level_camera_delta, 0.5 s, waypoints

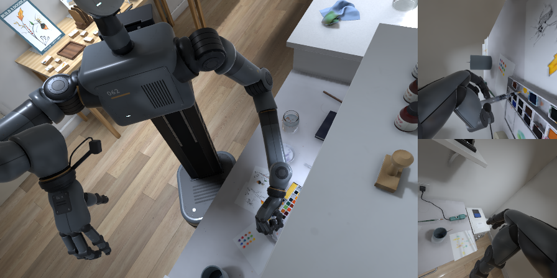R -369 538 154, 0 100 0, 17 0 -98, 96, tips 17 -13 122, 29 106 123, 6 107 125, -18 107 121. L 14 995 216, 26 66 -70, 87 15 46, 1, tips 17 -33 108, 25 -57 109, 6 -44 69, -13 -41 62. Base. Camera 1796, -19 82 54, 98 22 0

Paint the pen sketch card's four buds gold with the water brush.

R500500500 L561490541500500500499t501498499i500502499m500500501r500500500 B500500500
